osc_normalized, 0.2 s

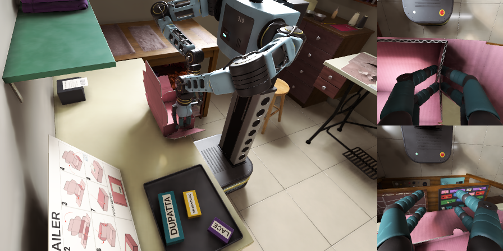R 265 -29 846, 6 21 -98, -2 98 21, 58, tips 19 -37 131, 19 37 132, -19 37 132, -19 -37 131. L 393 110 841, 7 0 -100, -1 100 0, 0, tips 18 3 127, 19 -10 128, -19 -7 127, -19 7 128. Base. Camera 690 719 1517, -35 -62 -71, -90 42 7

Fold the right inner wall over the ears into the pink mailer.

[0.000, 0.000, 0.000, 0.000, 0.000, 0.000, -0.69, 0.000, -0.110, 0.001, 0.000, 0.112, 0.000, 0.000, 0.116, 0.000, 0.000, -0.118, 0.000, 0.000, 0.000, 0.000, 0.000, 0.000, 0.000, 1.00, 0.000, 0.000, 0.000, 0.000, 0.000, 0.000, 0.000, 0.000, 0.000, 0.000, 0.000, 0.000, 0.000, 0.000, 0.000]
